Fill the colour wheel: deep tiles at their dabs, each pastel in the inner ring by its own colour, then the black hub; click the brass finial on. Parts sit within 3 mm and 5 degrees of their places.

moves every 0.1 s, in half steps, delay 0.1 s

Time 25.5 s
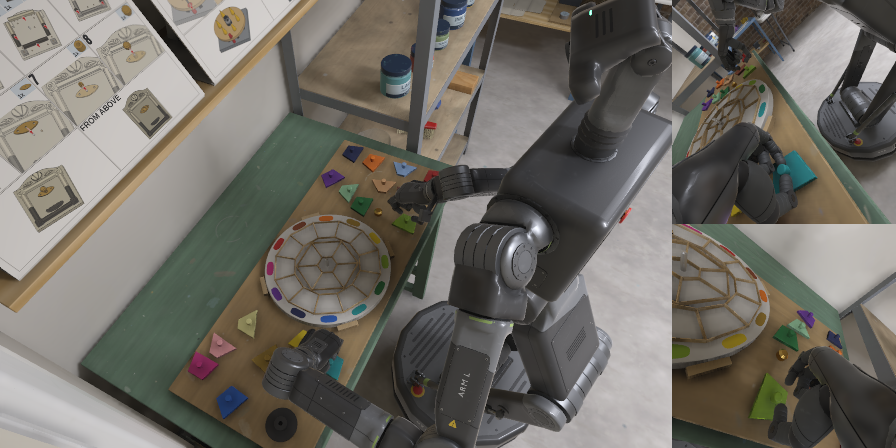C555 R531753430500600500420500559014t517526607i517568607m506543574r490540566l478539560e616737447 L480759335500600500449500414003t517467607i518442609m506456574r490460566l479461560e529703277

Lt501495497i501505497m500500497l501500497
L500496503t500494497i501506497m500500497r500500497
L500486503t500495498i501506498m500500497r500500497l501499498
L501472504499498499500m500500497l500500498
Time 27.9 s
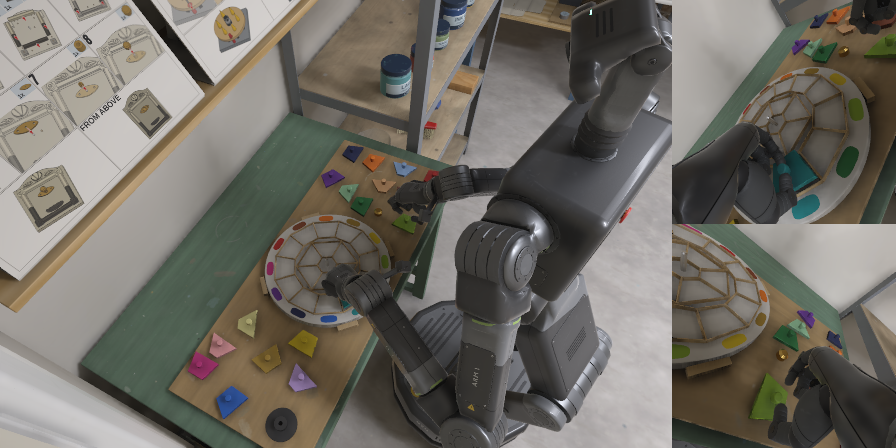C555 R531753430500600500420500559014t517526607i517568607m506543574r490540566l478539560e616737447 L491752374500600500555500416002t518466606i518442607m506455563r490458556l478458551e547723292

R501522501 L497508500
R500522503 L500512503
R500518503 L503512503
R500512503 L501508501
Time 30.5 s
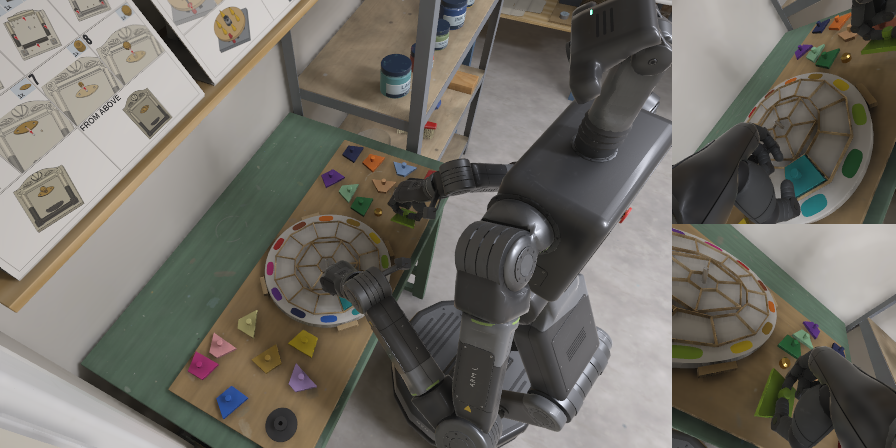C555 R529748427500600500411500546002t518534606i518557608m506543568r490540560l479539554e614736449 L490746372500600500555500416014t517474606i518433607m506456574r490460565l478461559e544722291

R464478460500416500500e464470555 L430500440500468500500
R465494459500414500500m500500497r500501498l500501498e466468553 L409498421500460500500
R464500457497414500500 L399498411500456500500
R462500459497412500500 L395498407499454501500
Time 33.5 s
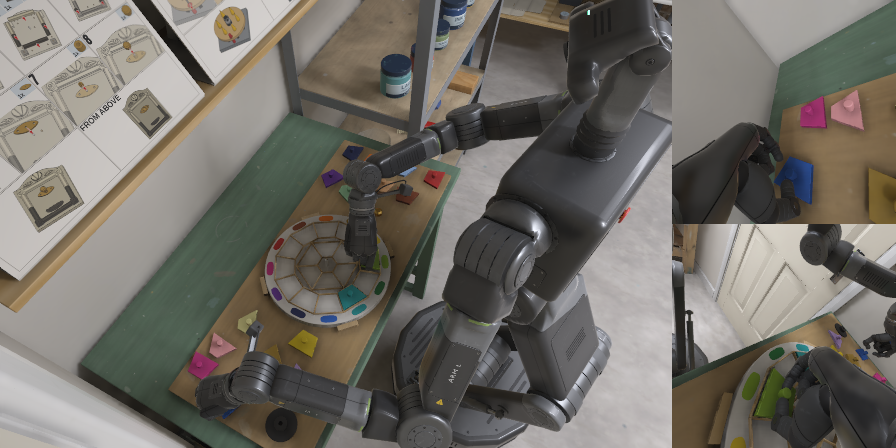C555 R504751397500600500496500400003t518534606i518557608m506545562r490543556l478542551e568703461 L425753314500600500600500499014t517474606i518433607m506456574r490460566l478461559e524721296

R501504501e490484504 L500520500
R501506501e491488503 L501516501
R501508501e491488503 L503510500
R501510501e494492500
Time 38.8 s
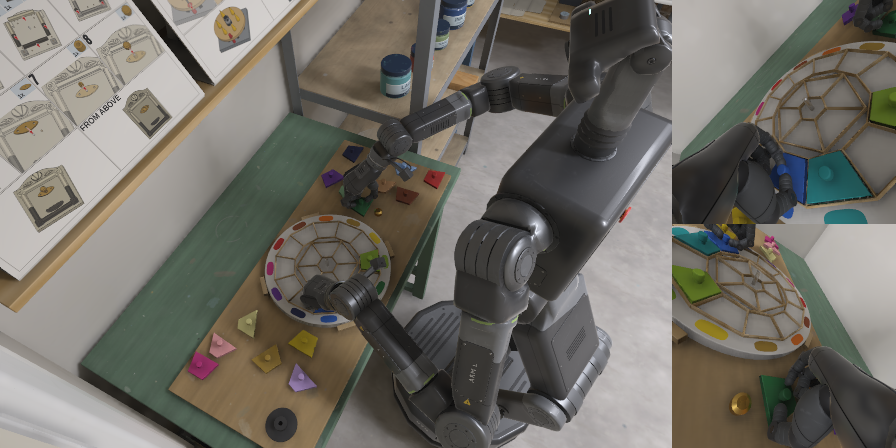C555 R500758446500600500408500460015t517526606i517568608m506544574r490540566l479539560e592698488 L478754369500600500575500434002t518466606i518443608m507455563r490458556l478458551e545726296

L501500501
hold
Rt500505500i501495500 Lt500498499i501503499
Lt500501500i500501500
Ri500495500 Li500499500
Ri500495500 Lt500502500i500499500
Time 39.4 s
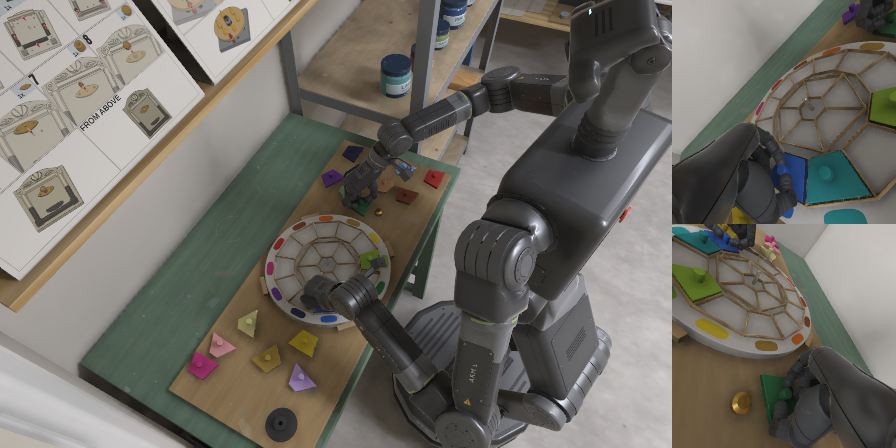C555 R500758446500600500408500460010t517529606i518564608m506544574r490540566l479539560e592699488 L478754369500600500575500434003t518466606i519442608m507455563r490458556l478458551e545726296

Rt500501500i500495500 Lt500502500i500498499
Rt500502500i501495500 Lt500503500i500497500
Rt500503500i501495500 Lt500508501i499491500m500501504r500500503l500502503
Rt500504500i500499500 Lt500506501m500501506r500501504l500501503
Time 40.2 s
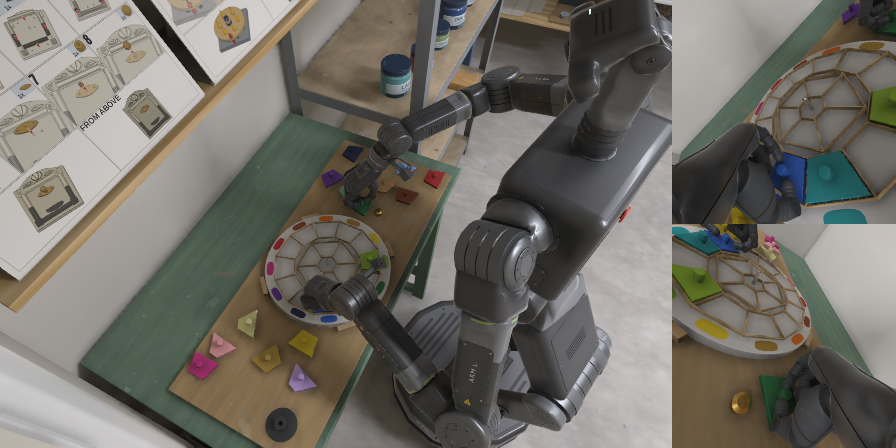C555 R500758446500600500408500460003t518533606i519558608m506544573r490540565l478539559e592698488 L478754369500600500575500434015t518474606i517432608m507456571r490460562l478460557e545726296

R501492501t500506497i501493497m500500497r500500497l501501497 L501490501r500500502
R501480501m500500497r500500497 L501480501r500500502
R500462492m500500497l500500498 L501466501l500500501
R502446473500502500500t501505498m500500497r500500497l500500498 L501454501r500500501
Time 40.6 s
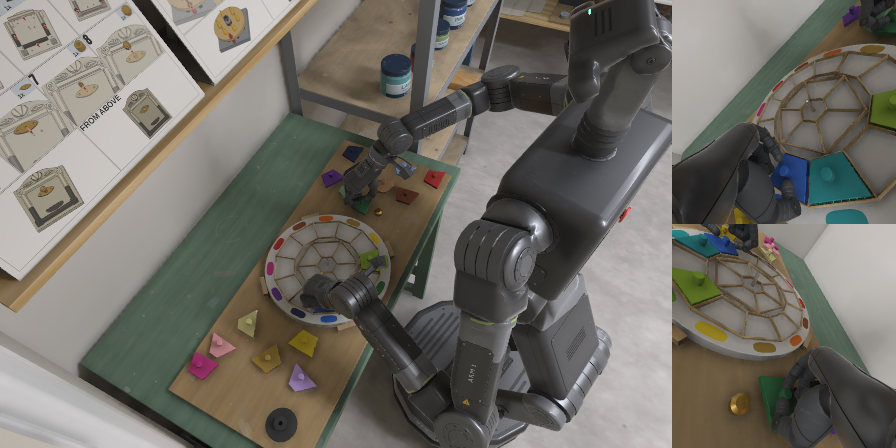C555 R500757446500600500408500460002t517534606i518557608m506544570r490540562l479540556e592698488 L478753369500600500575500434015t518474606i517432608m507456574r490460565l478460558e544726296

R502436439 L494458494500496500500
R502440402m500500497r500501497l500501498 L480474480500488500500l501501501
R502458371 L459492459501474499500
R504478359500502500500m500500497r500501498l500501498e438514446 L433498432500458500500
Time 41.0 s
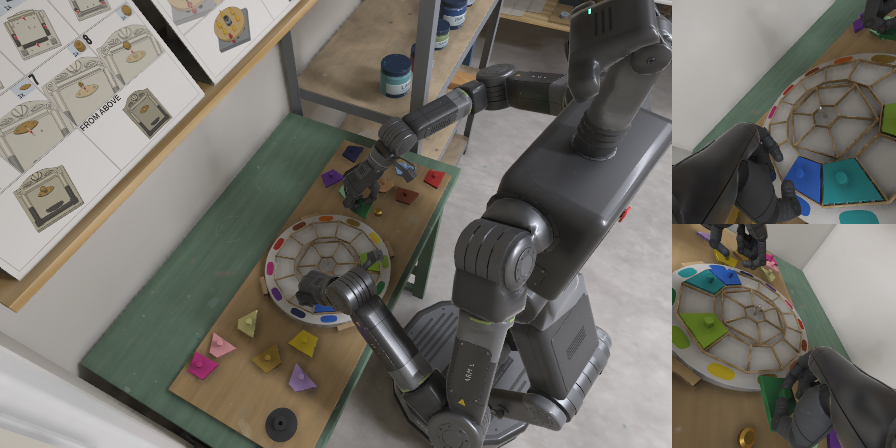C555 R500746435500600500408500461002t518534606i518557608m506544566r490540559l479540553e588696487 L476746368500600500577500437015t518474606i517432608m507456574r490460566l478460559e541725295

R504494353e434520433 L413500412500446500500
R504498353500502500500 L402498403500440500500
R505502363m500501499r499501499l500501499 L406500407500440500500
R504506376 L413504414499444501500
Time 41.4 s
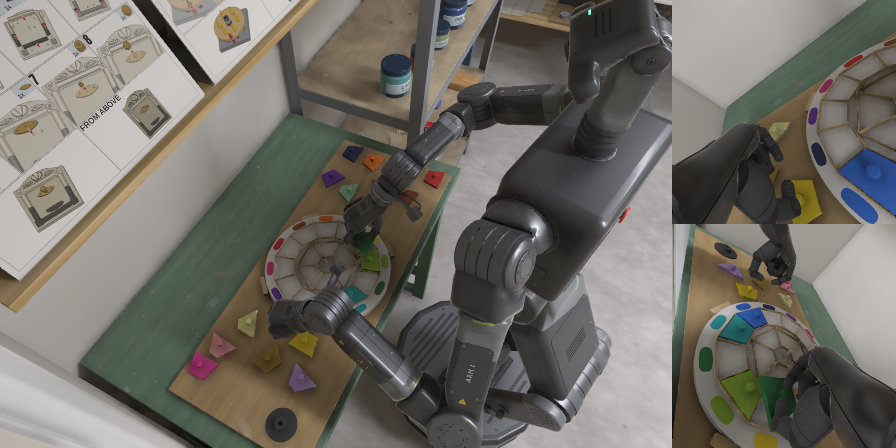C555 R500744403500600500408500462002t518534606i518557608m506544563r490541557l478541552e576700475 L458746349501600501596500471015t518474606i517432608m507456574r490460566l479461560e540726297

R504518404 L433516432499456501500
R502528434r500502499 L454526453497470500500
R503532466 L475530474497484500500
R502526487 L490524493
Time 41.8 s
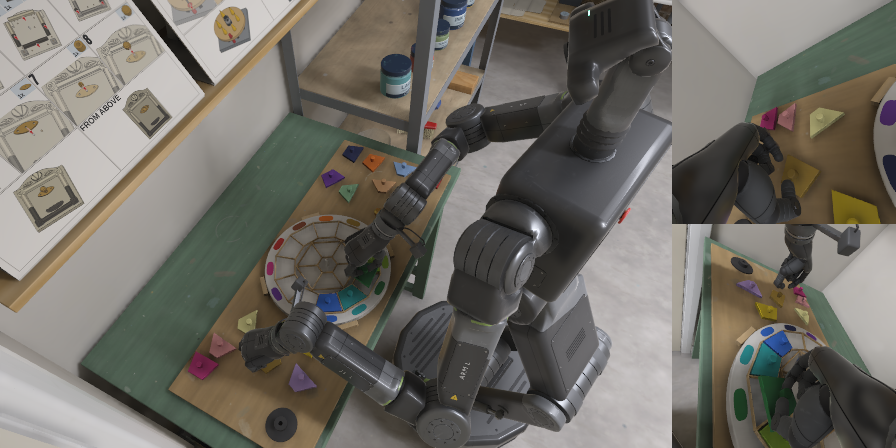C555 R501748385500600500407500462002t518534606i518557608m506545563r490543556l478542551e569704461 L446750337501600501600499497015t518474606i517432608m507456574r490460566l479461560e535728301

R503516500 L499516501
hold
hold
R500498500500502500500
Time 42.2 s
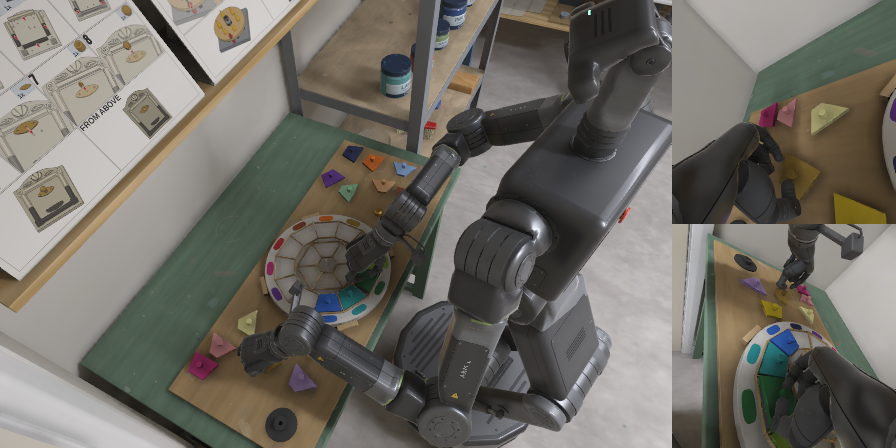C555 R501751384500600500408500462002t518534606i518557608m506545563r490543556l478542551e569707459 L445753336501600500600499499015t518474606i517432608m507456574r490460566l479461560e536728302

hold
R501498501
L501498501
R500500503500506500500 L501504501
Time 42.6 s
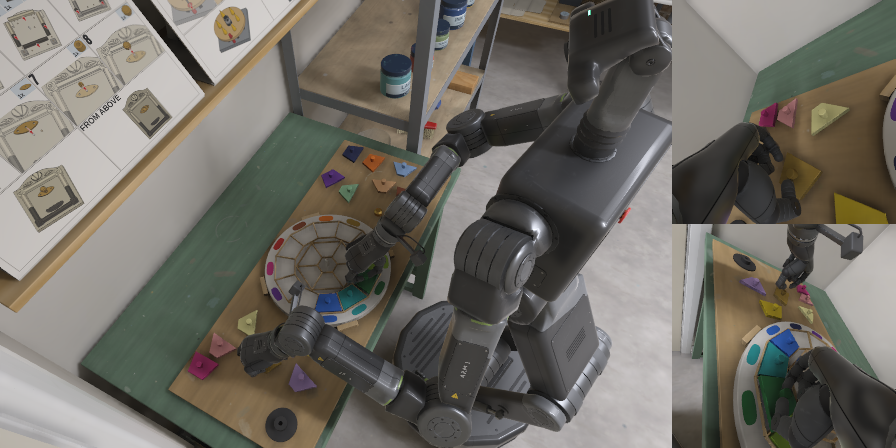C555 R501751384500600500407500463002t518534606i518557608m506545563r490543556l478542551e569707458 L445753336501600500600499499015t518474606i517432608m507456574r490460566l479461560e536728302

R500502503499512501500 L501512501
R499508501 L503520503
R501510501500504500500 L501522501
R501512501 L501518501
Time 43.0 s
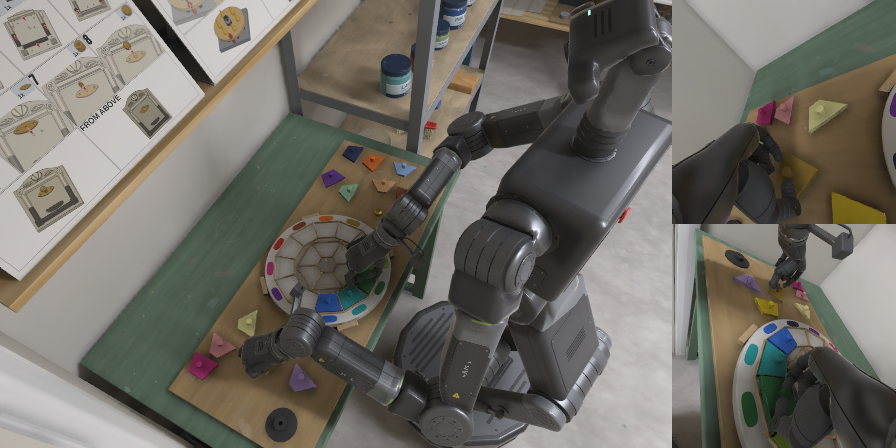C555 R501752384500600500405499468002t518534606i518557608m506545563r490543556l478542551e570708458 L445756336501600500600499498015t518474606i517432608m507456574r490460566l479461560e537729302

R501508501 L501512501
hold
R501500501
hold
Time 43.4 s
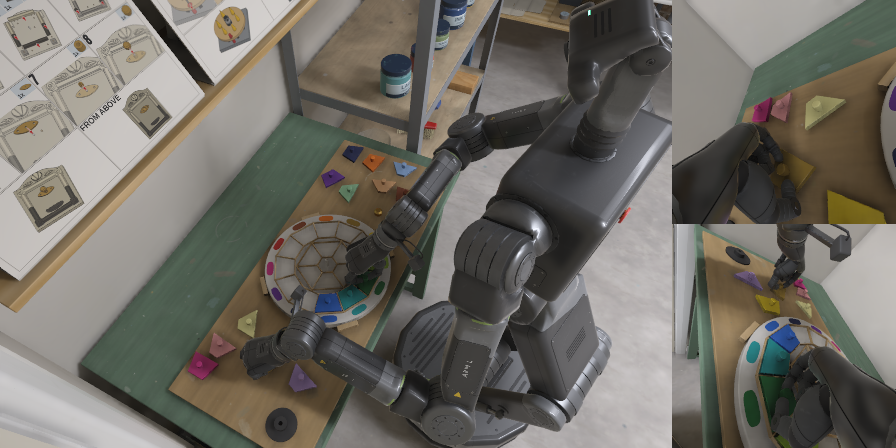C555 R501754384500600500405500468002t518534606i518557608m506545563r490543556l478542551e570709457 L445759336500600500600500499015t518474606i517432608m507456574r490460566l479461560e538729303

hold
Rt500503499i501496499 Lt500495500i501505500
Rt501500500i500499500
Rt500499500i500501500 Li501505500
Rt500498500i500502500 Lt500498500i500505500
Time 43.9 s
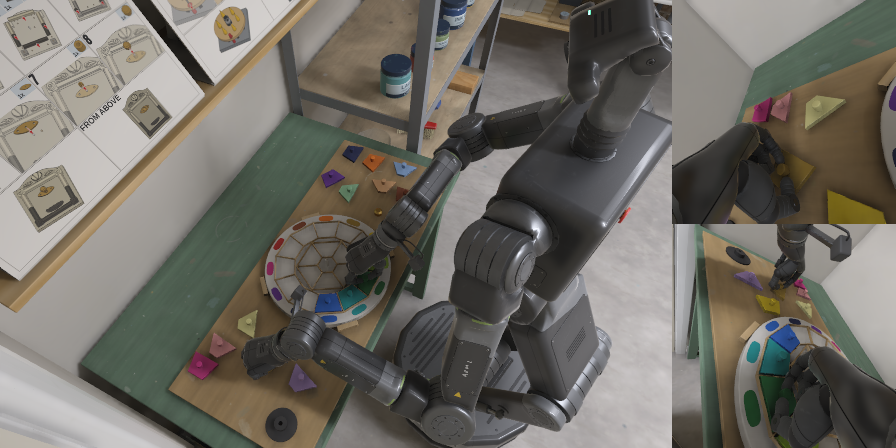C555 R501754384500600500405500468003t518533607i518558609m506545563r490543556l478542551e570709457 L445759336501600500600499499009t518470606i518437608m507456574r490460566l479461560e538729303

Rt500497500i500502499 Li500505500
Rt500497501i499503500 Lt500498500i500505500
Rt500493500i499508499m500499504r500498504l500499503 Lt500497500i501505500
Rt500496500m500499506 Li500501500
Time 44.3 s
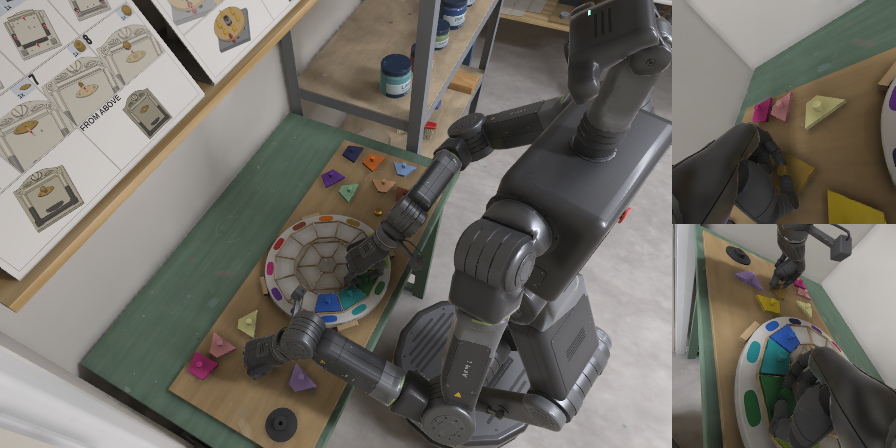C555 R501754384500600500405500468007t518530607i518561608m506545563r490543556l478542551e570709457 L445759336501600500600499499005t518469606i518441608m507456574r490460566l479461560e538729303

Rm500500507r500498507l501498506 Lt500499499i500502499
Rm500500506r500500504l500499503 Lt501497498i501504497m500500498r500500498l500500498
Rm500500505r500500504l500500503 Lt500495497i501506496m500500497r500500497
Rr500500502l500500502 Lm500500497l501500497
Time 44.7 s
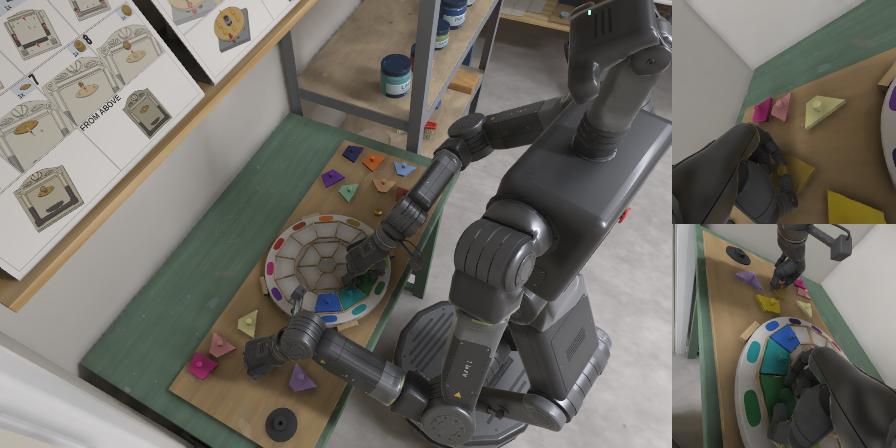C555 R501754384500600500405500468015t518526607i517568607m506544571r490541562l478540556e570709457 L445759336500600500600500499003t518467606i519442608m507456573r490460565l479461559e538729303

R501492501m500500502r500500502 L501492501t500494498i501507497m500500497r500500497
R501480501r500500502 L501480501m500500497r500500497l501499497
R500466503m500500501l501500501e487482504 L506462511500502503500m500500497
R501454501r500499501e484476507 L513442527500508503500m500500497r500500497l500500498
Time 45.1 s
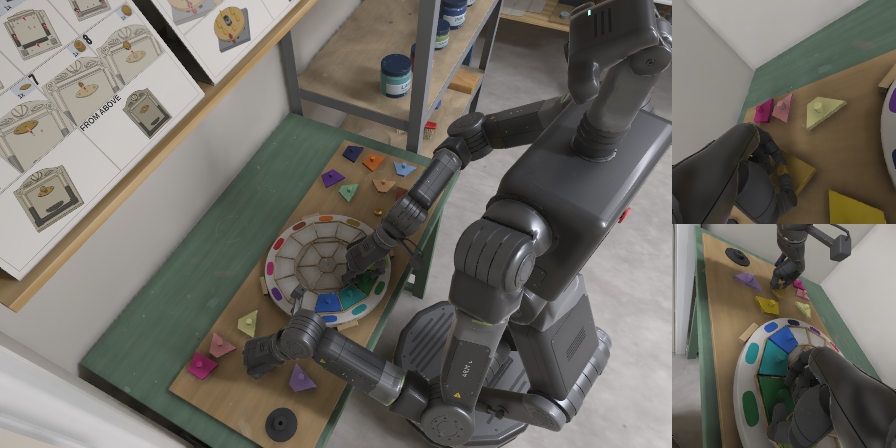C555 R501752384500600500405500468015t518526607i517568607m506544574r490541565l478540558e570708457 L445756336500600500600500498002t518467606i518443608m507456569r490460561l479460555e538729303

R504458510500502500500r500499501 L531436557500520500500m500500497l500500498
R513476524500506500500l500499501 L549440592499534499500m500500497r500499497l500500498
R525494551500510500500 L564458619499542499500
R542500582500516500500 L570478634500548500500m500499497l500499498
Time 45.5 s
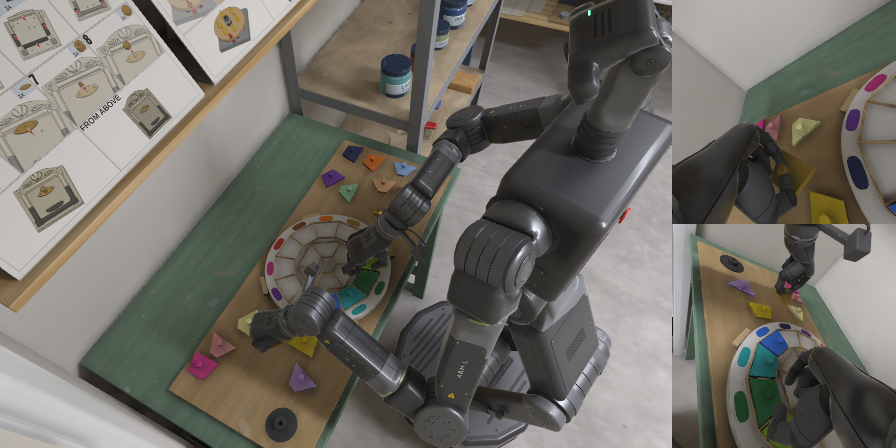C555 R502746387500600500404500470015t518526607i517568607m506544574r490540566l479539559e569705460 L452745349500600500598500482002t518467606i518443608m507456565r490459558l479460553e535728302

R553500605499522499500 L572494636501550499500r499499498
R558500616500524500500e576502580 L574498638501550499500
R558500616500524500500e581496577 L572498636501550499500
R558498619500526500500e589492573 L572500636501550499500r500498499l500499500
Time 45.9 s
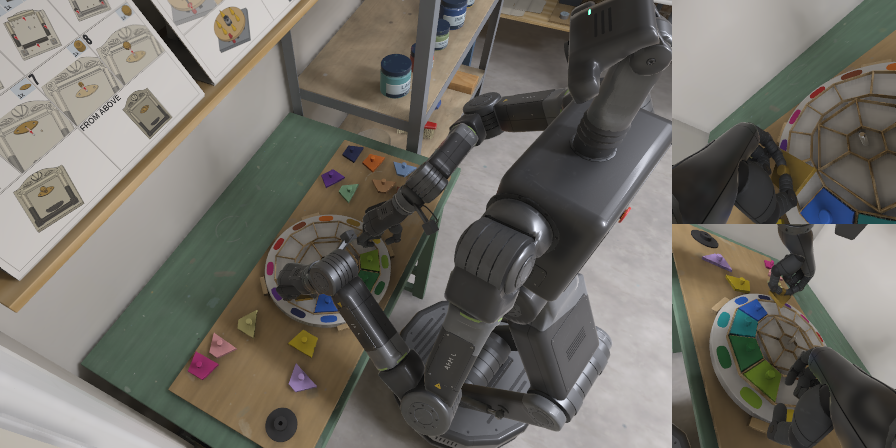C555 R511746404500600500402499482015t518526607i517568607m506544574r490540566l478539560e581707473 L464744372500600500589500455003t518467606i518443608m507455563r490458556l478459551e530729307

R560500618500526497500e594490567 L572500636500550500500
R561500619500526497500e598484563 L574500638500550500500
R561500619501526499500e603480556 L571504632501548499500
R561500619500526500500e607474549 L564510619501544499500
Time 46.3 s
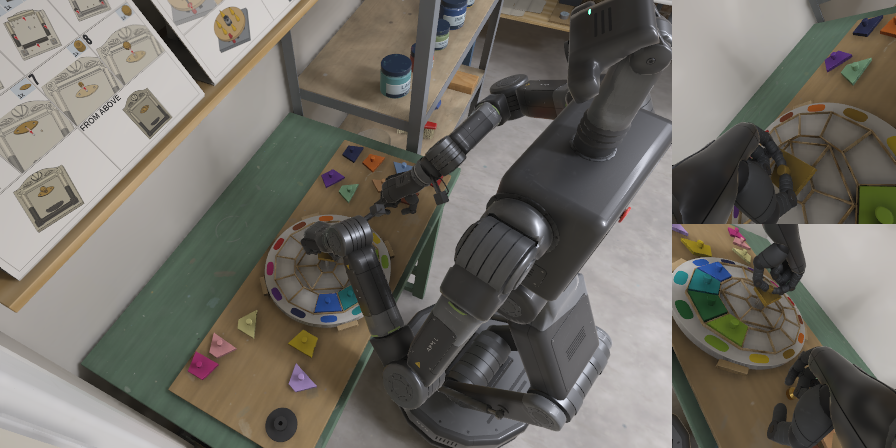C555 R524746431500600500400500502015t518526607i517568607m506544574r490540566l478539560e600705487 L480744402499600499566500425003t518467606i518443608m507455563r490457556l478458551e523732319

R557502612500524500500 L550520594501534499500
R553508602500522500500 L535528564501524499500
R540516578501516499500 L518532536501514499500
R528526551501510499500 L507526513
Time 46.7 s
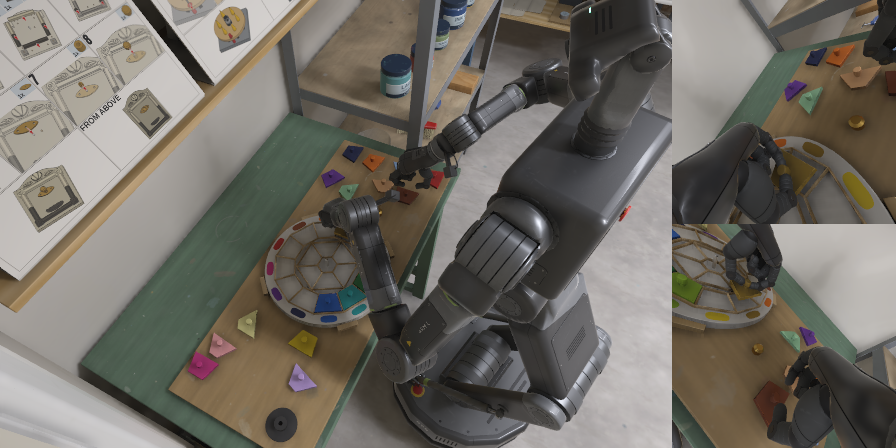C555 R535747452499600499402499518015t518526607i517568607m506544574r490540566l478539560e621700496 L489748419500600499549499413003t518467606i518443608m507455563r490457556l478458551e521734330

R514530528500506500500 L501518501
R507528513
R503518503 L500502500
hold
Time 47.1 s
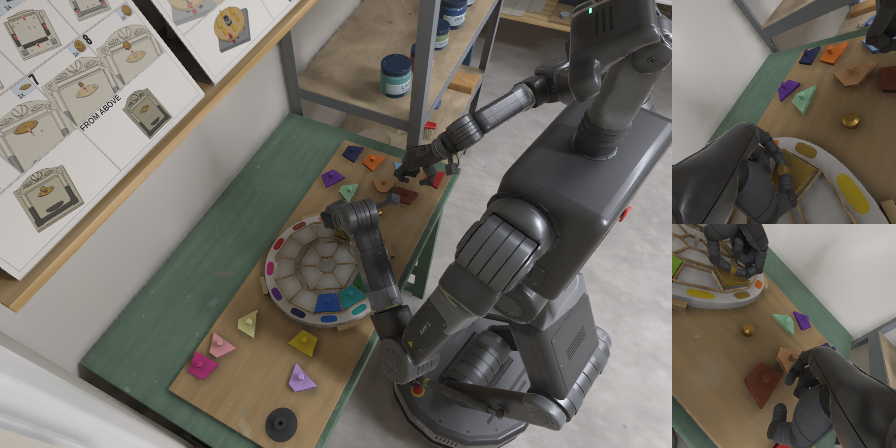C555 R538753457500600499402500522015t518526607i517568607m506544574r490540566l478539560e628699496 L490751420500600500547500412003t518467606i518443608m507455563r490457556l478458551e522734330

R499500499
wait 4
L499498499
R499498499
L499500499
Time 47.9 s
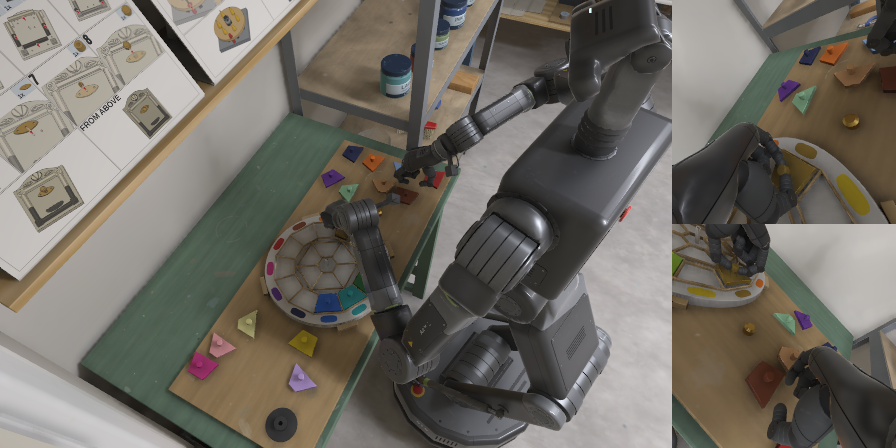C555 R538753457500600500402500522015t518526607i517568607m506544574r490540566l478539560e628700496 L490752420500600500547500412003t518467606i518443608m507455563r490457556l478458551e522734330

hold
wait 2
L500500500
L500502500
L500506500
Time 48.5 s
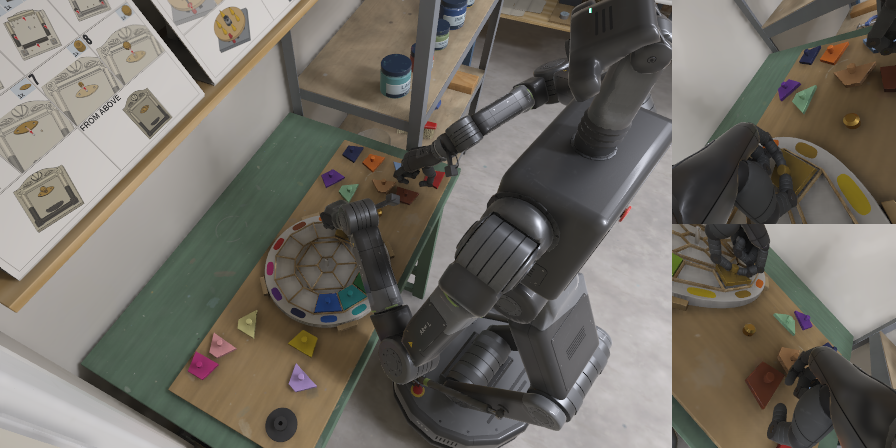C555 R537753457500600500402500522015t518526607i517568607m506544574r490540566l478539560e628700496 L489752420500600500547500412003t518467606i518443608m507455563r490457556l478458551e522734330

L500510500
L500510500
L500508500
L501504499
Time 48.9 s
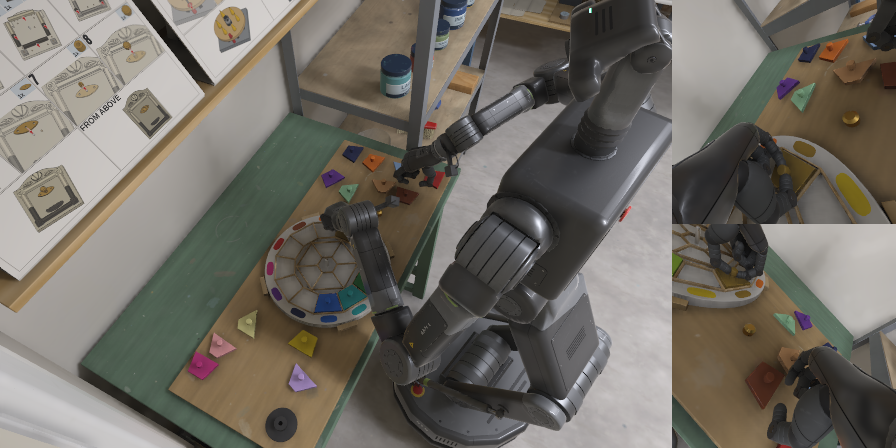C555 R537753457500600500402500522015t518526607i517568607m506544574r490540566l478539560e628700496 L489754420500600500547500412003t518467606i518443608m507455563r490457556l478458551e522734330

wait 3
Lt501497499i501503499
Lt500500501i500501500
Lt500501500i500499500
L500500500t500502500i500499500
Lt500503500i500498499
Lt500504501i500497500
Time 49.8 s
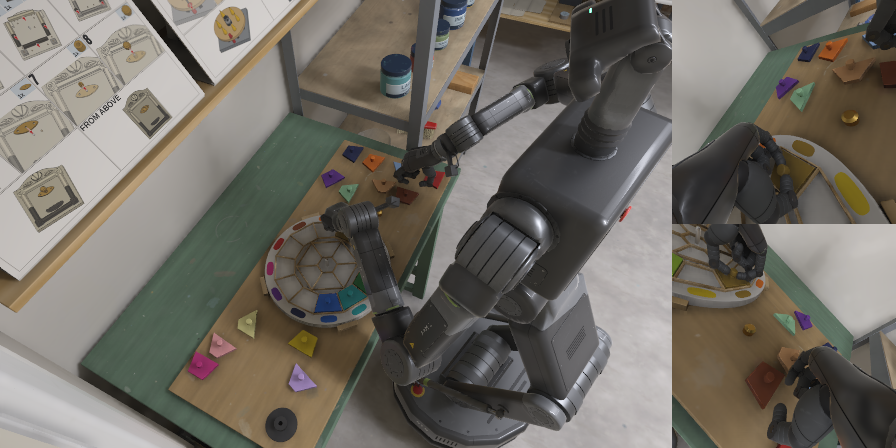C555 R538753457500600500402500522015t518526607i517568607m506544574r490540566l478539560e628700496 L490754420500600500547500412005t518468607i518441608m507455563r490457556l478458551e523734329

Lt499507500i498491499m500501504r500502504l501502502
Lt500504499i499492500m500501506l501502503
Lt500502499i499495500m500500506r500502507l501502506
Lm499500506r500500504
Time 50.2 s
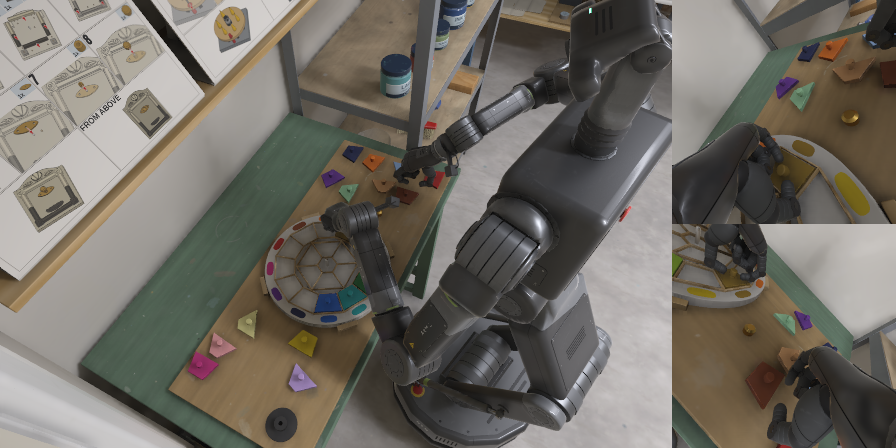C555 R538753457500600500402500522015t518526607i517568607m506544574r490540566l478539560e628700496 L489754420500600500547500412014t517474607i517434607m507456566r490458559l479460553e523734329

R500492500 L500492500m499500505r500500504l500501503
R500480500 L500480500m500501504l500500502
R500468500501500499500 L500466500r500500502l500500502
R501462499 L501454499r500500502
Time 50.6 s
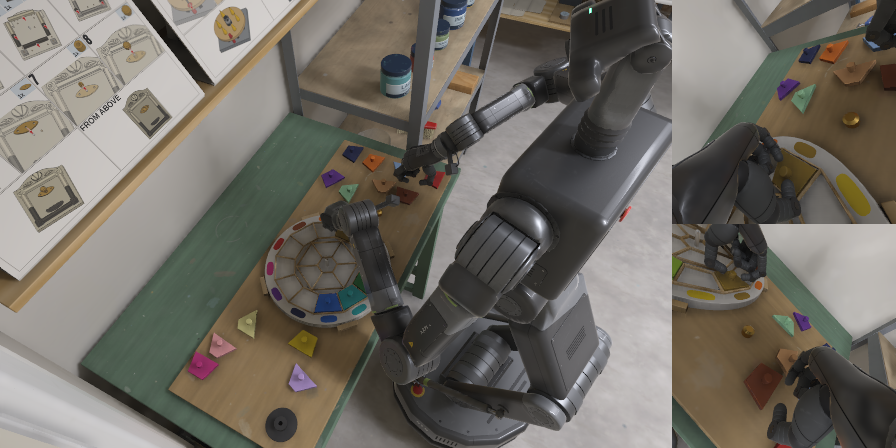C555 R537751457500600500402500522015t518526607i517568607m506544574r490540566l478539560e628700496 L489752420500600500547500412015t518474606i517432608m506457573r490459564l479461558e522734330

R496468496500504500500 L494458491500494500500m500500501
R492482491500510500500e479498501 L482476481500482500500r500501501
R482496484500518500500 L461492460500464500500
R475506477500524500500 L440500436500442500500
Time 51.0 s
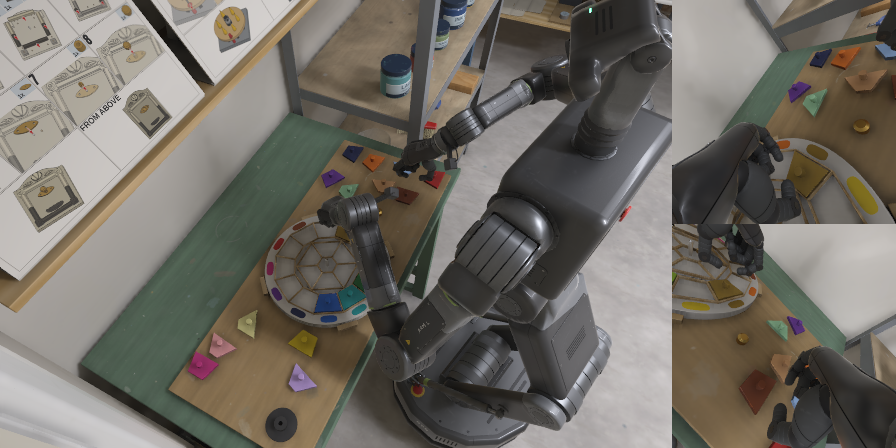C555 R536746456500600500403500526015t518526607i517568607m506544574r490540566l478539560e626698497 L487746418500600500554500416015t518474606i517432608m506457574r490459566l479461559e520734331

R475516477500526500500 L423500416500426500500
R482528481500520500500 L414498407500418500500
R489530491500512500500 L412498407499416501500
R496528496500506500500 L410498406499412501500
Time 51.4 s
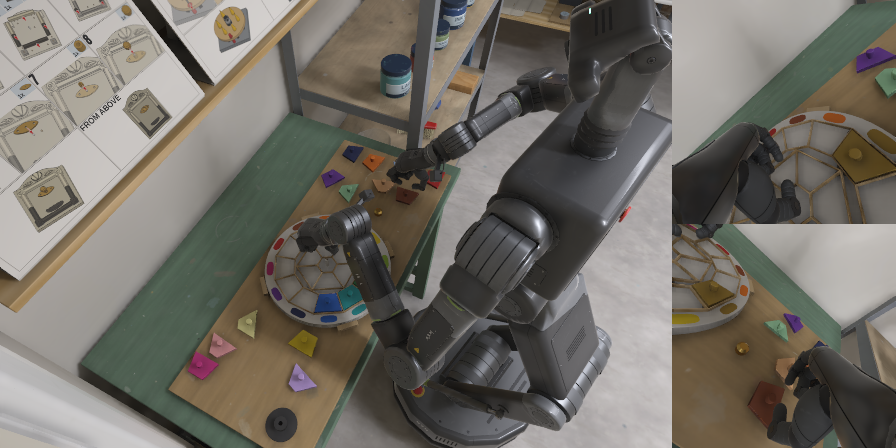C555 R532750453500600500408500540015t518526607i517568607m506544574r490540566l478539560e618704493 L472746402501600501588500452015t518474606i517432608m506457574r490460566l479461559e524735328

R500516500 L410498406499412501500
R501508501 L410498406499412501500
L410498406499414501500
L412498407499414501500
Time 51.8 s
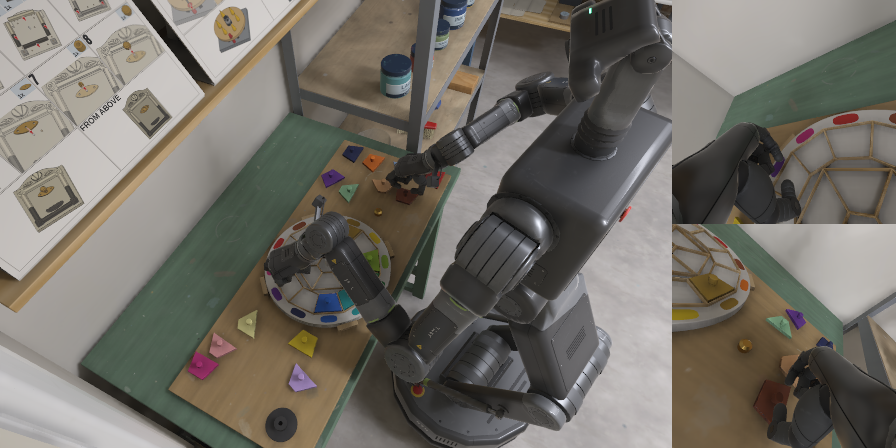C555 R532753452500600500409500542015t518526607i517568607m506544574r490540566l478539560e617706491 L454746383500600501600500509015t518474606i517432608m506457574r490460566l479461559e525736332

L409498405499412501500
L410498406499412501500
L410498406499414501500e430468538
L412498407499414501500e422458535
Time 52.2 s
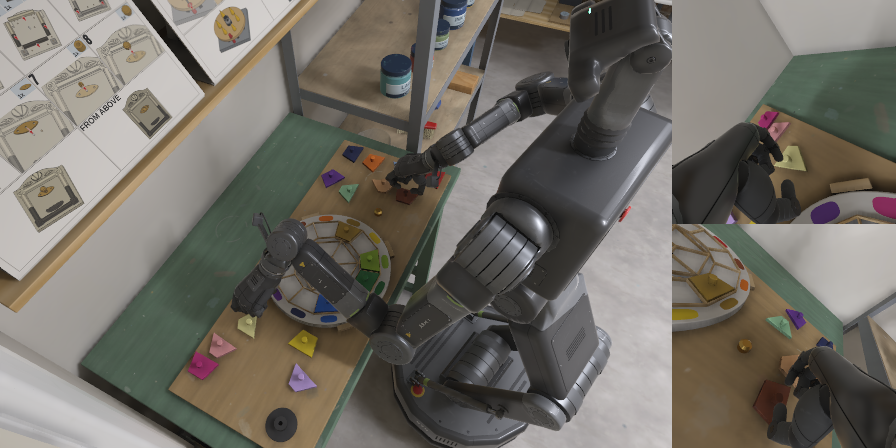C555 R532753452500600500409500542015t518526607i517568607m506544574r490540566l478539560e617706491 L436746364500600501577500563015t518474606i517432608m506457574r490460566l479461559e517733341

L409496405497414500500e412446533
R501498499 L410496406500414500500
L414498410500418500500
L423504419499426501500
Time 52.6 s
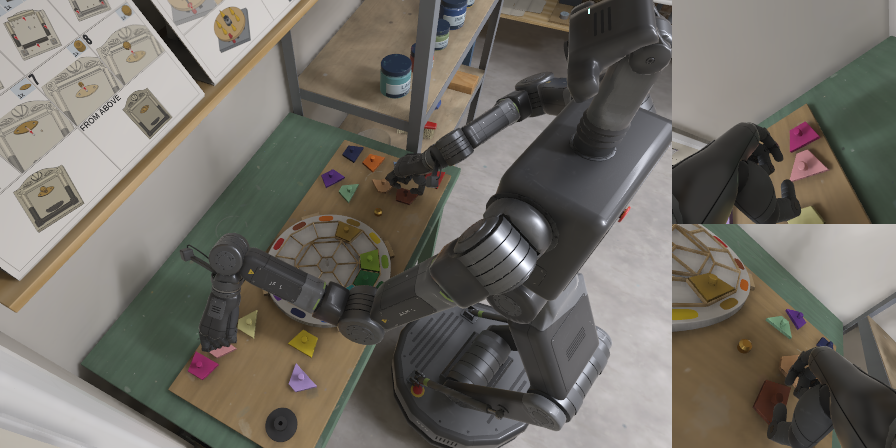C555 R531753452500600500409500542015t518526607i517568607m506544574r490540566l478539560e617706491 L418746346500600501529499596015t518474606i517432608m506457574r490460566l479461559e501723347

L440514436499442501500
L461524457499460501500
L480528477499478501500
L494522491499490501500
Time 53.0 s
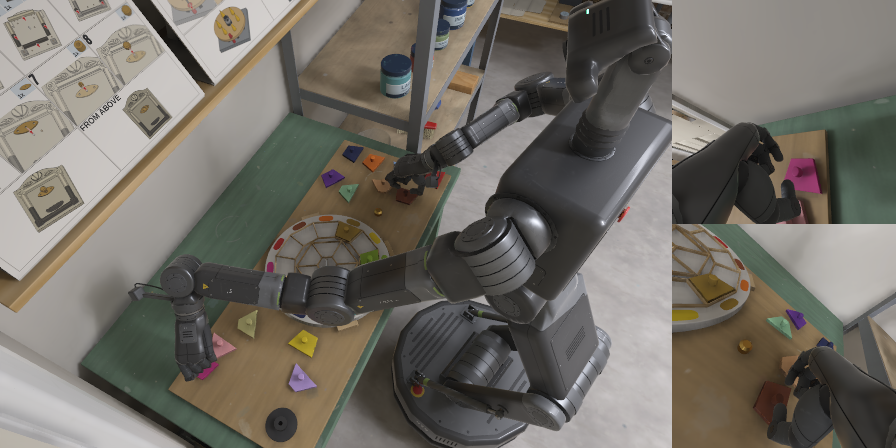C555 R531753452500600500409500542015t518526607i517568607m506544574r490540566l478539560e617706491 L407750334501600500493500600015t518474606i517432608m506457574r490460566l479461559e485707351

L500514497
hold
hold
hold
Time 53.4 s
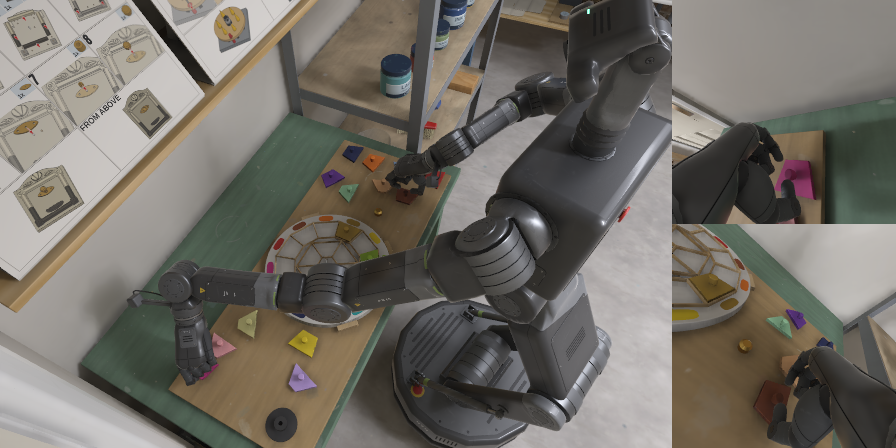C555 R531753452500600500409500542015t518526607i517568607m506544574r490540566l478539560e617706491 L406753333500600500490500600015t518474606i517432608m506457574r490460566l479461559e483704351

hold
hold
R504498501 L504496501
hold
L504496501
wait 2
R503506500
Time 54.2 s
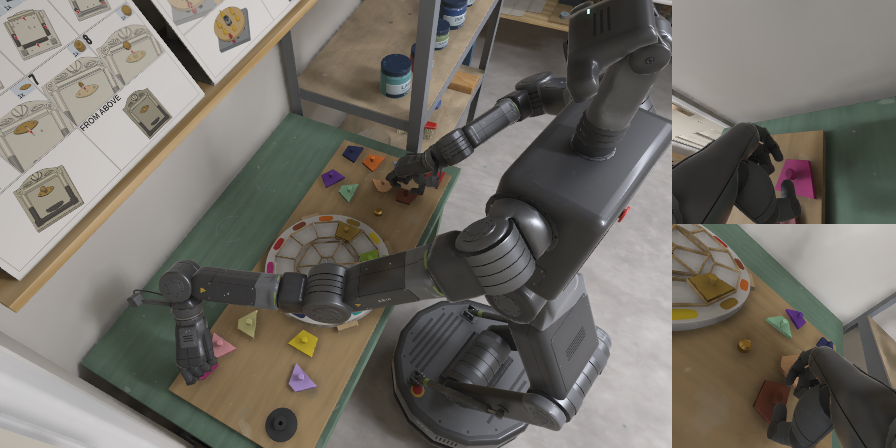C555 R532753452500600500409500542015t518526607i517568607m506544574r490540566l478539560e618706491 L407753333500600500490500600015t518474606i517432608m506457574r490460566l479461559e484705351

R503514500
R503520500
R503520500
R504518499
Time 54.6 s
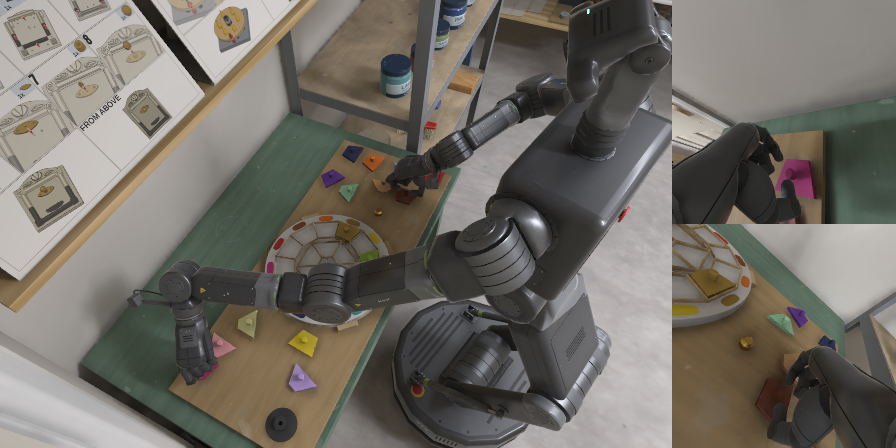C555 R532756453500600500409500542015t518526607i517568607m506544574r490540566l478539560e618707490 L407753333500600500491500600015t518474606i517432608m506457574r490460566l479461559e484705351

R503512500
L503496500
R500500500
hold
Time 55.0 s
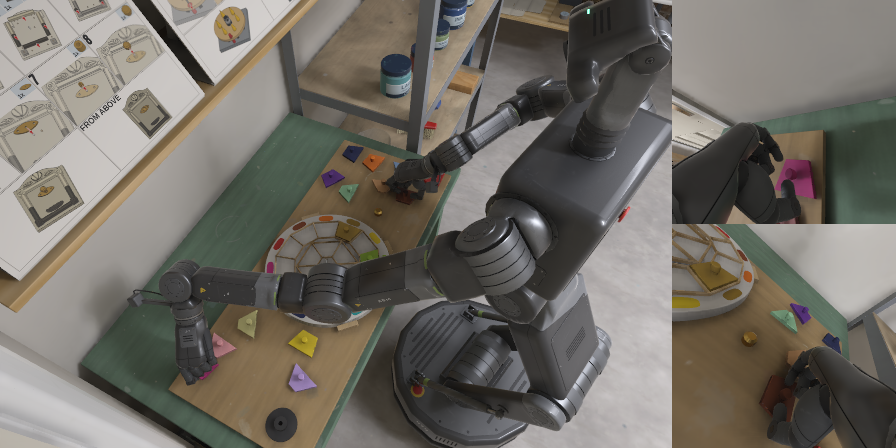C555 R532759453500600500409500542015t518526607i517568607m506544574r490540566l478539560e619708490 L407753334500600500491500600015t518474606i517432608m506457574r490460566l479461559e483705351

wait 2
Rt500505500i500495501
hold
Ri501495500
Ri501494500
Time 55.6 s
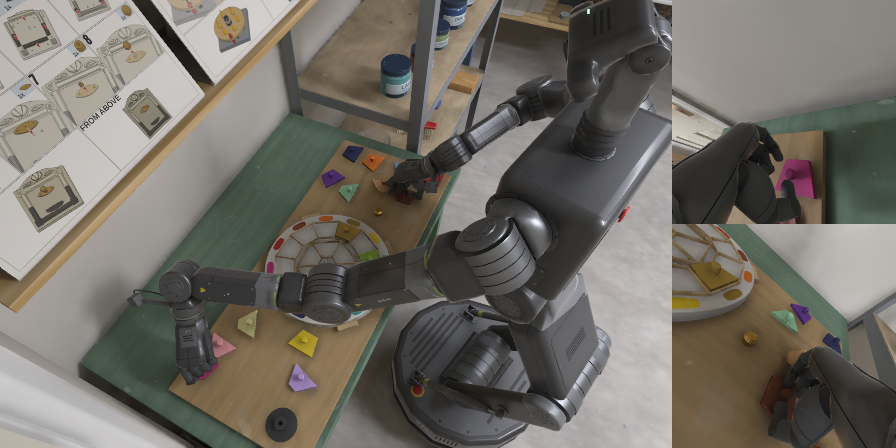C555 R531759452500600500409500542010t518530607i517564608m506544574r490540566l478539560e619708490 L407753334500600500491500600015t518474606i517432608m506457574r490460566l479461559e484705351

Rt500501500i501494500
Rt500502500i501495500
Rt500503500i501494500
Rt500499499i500498499
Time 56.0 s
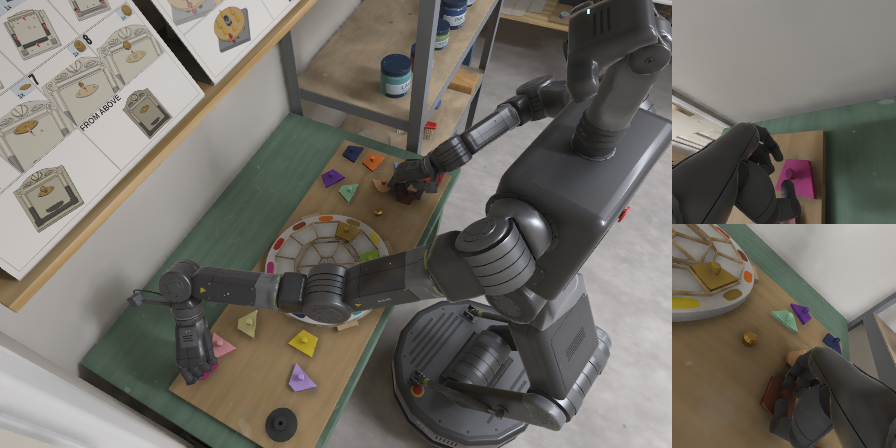C555 R531759452500600500409500542004t518532607i519558609m506544574r490540566l478539560e619708490 L407753334500600500491500600015t518474606i517432608m506457574r490460566l479461559e484705351

Rt500502498i500497498m500500499r500500499l501500499
Rt500505497i500495496m500500497r500500497l501500497
R503492500
R503480500t500506498i501494497m500500497r500500497l501500497
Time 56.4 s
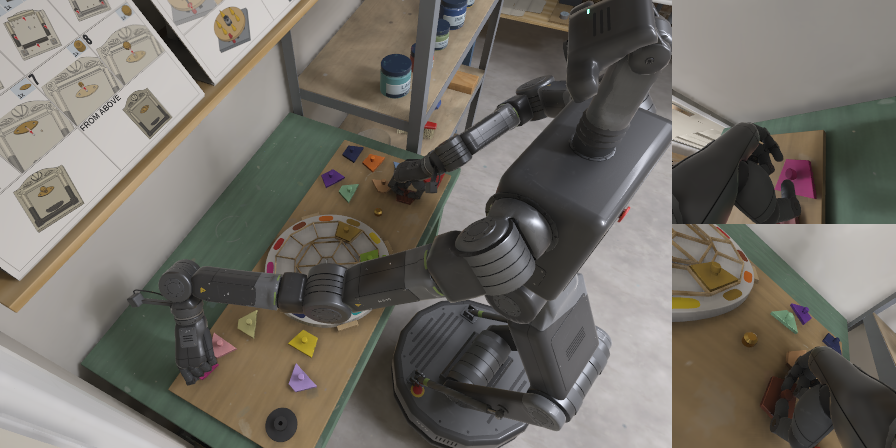C555 R531759452500600500409500542003t518533606i518557608m506544573r490540565l479539559e619708490 L407753334500600500491500600015t518474606i517432608m506457574r490460566l479461559e484705351

R494462497500496500500i501493497m500500497r500500497l501500497e483482511
R477446489500490500500m500500497r500500497e465476512
R448438473500478500500m500500497r500500497l500500498e436472507
R414440455500464500500t501506497m500500497r500500497l500500498
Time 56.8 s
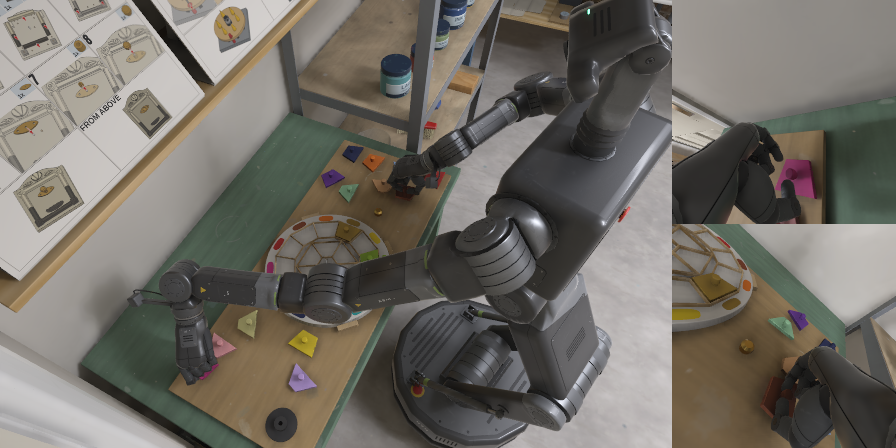C555 R531754452500600500409500540002t517533606i518557608m506544570r490540562l479539555e615706491 L407753334500600500491500600015t518474606i517432608m506457574r490460566l479461559e483705351

R386456444500452500500m500500497
R375476438500448500500m500500497r500501498l500501498
R370492437500446500500
R373496437500446503500t501505497m500501498r500501498e389468452
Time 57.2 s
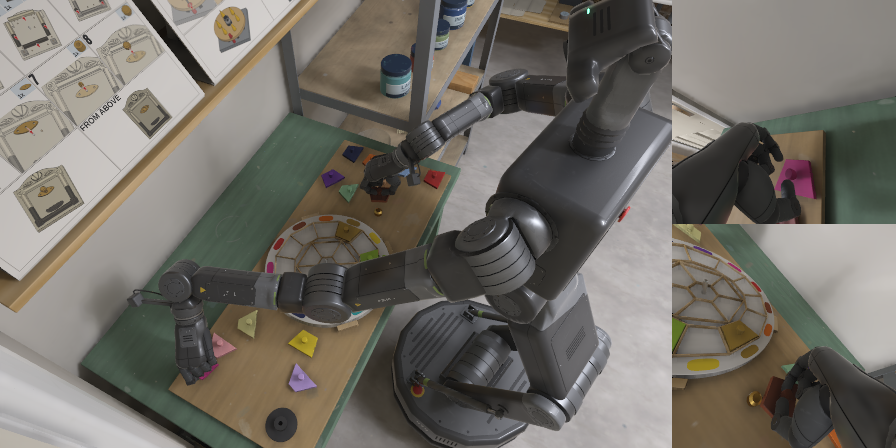C555 R509744442501600500401501511002t518534606i518557608m507544565r491540558l479539553e596701488 L407753333500600500491500600015t518474606i517432608m506457574r490460566l479461559e483704351

R372498435500446503500
R373498437500446503500m500501498r499501499l500501499
R377502438499448501500e393458411
R392508447499454501500e406458404
